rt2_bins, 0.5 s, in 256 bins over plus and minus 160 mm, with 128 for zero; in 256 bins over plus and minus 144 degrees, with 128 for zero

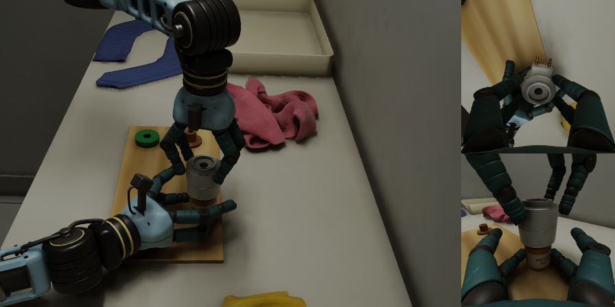R 537 15 51, 72 69 -7, 69 -72 0, 105, tips 19 -63 132, 19 58 132, -19 25 130, -19 -26 130. L 541 21 112, 0 1 -100, 96 -28 0, 43, tips 19 29 131, 19 -30 131, -19 -30 131, -19 30 131. Camera 561 -605 587, 3 81 -59, 100 0 4

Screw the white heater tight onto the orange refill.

0 128 128 128 128 128 128 16 128 128 128 128 128 128 128 128 128 128 128 128 128 128 127 128 128 118 216 127 112 120 128 154 114 128 154 113 128 102 114
